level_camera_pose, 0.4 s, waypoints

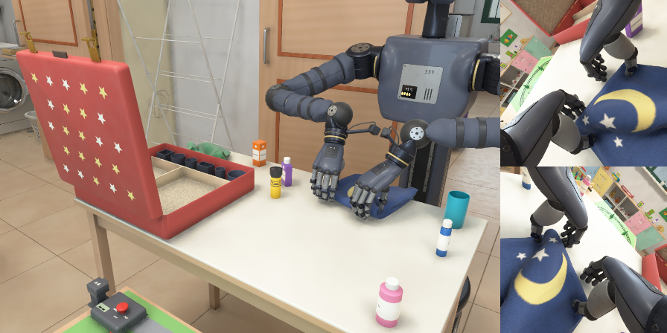R 231 510 1034, 2 100 7, -39 7 -92, 42, tips 15 18 124, 21 75 125, 4 76 125, -13 76 121, -27 78 109. L 311 511 939, 7 100 2, 97 -7 24, 43, tips 15 -18 124, 21 -76 125, 4 -76 125, -13 -76 122, -28 -78 109. Base. Camera 533, 0 38 92, 100 0 0
R558628508502600507461507408042t500500500i500500500m500500500r500500500l500500500 L578628485507600502597493524043t500500500i500500500m500500500r500500500l500500500 B500500500

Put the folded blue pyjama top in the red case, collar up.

Rt500499500 L578629485507600501597493523042
